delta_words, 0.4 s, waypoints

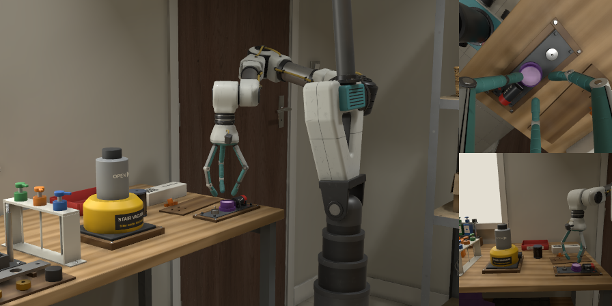R -16 441 1973, -1 100 -1, -93 -1 37, 48, tips 0 -30 198, 27 15 199, -26 16 199. Camera 507, 0 16 99, 100 0 0

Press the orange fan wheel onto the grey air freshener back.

R left 160 up 3 away 64 tipnear 6 ccw 6 tipright 11 open 3t500498501i500500500m498500500
